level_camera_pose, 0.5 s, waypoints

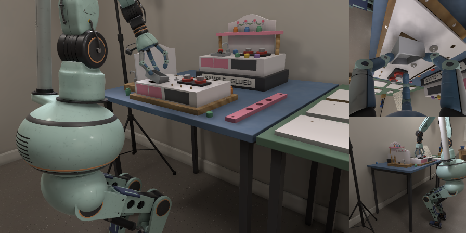R -83 173 1132, 35 93 -12, 69 -17 71, 63, tips 0 -41 147, 37 24 147, -31 12 145. Base. Camera 1060, -2 32 95, 100 7 0
R479543533535593488569483571063t500500500i500500500m500500500 B500500500

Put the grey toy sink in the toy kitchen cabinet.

R479543533540591487568480570049t500505499i497496499
